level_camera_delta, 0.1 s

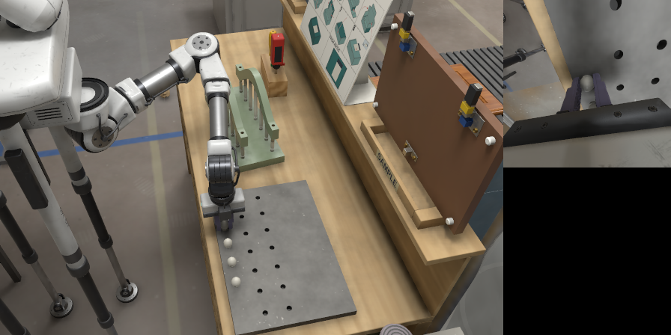R -76 1043 782, 0 100 0, 98 0 20, 21. Camera 1079, 0 72 69, 100 0 0

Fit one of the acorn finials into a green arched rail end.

R500493500500500500479
